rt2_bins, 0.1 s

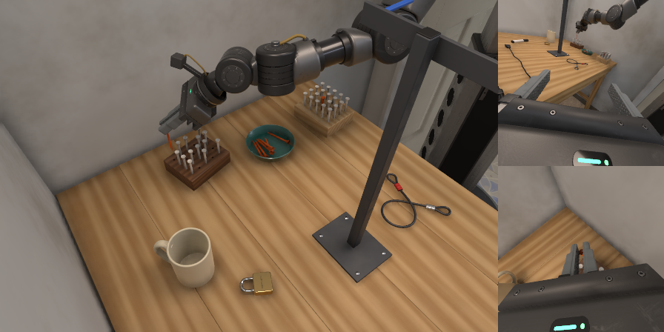R 445 -837 146, 23 -74 -63, -96 -29 0, 9. L 467 108 123, -9 -99 -7, -100 9 4, 110. Camera 983 -505 683, -64 -18 -75, -23 97 -3

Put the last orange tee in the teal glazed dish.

0 128 128 131 128 128 128 254 128 128 128 128 128 128 0
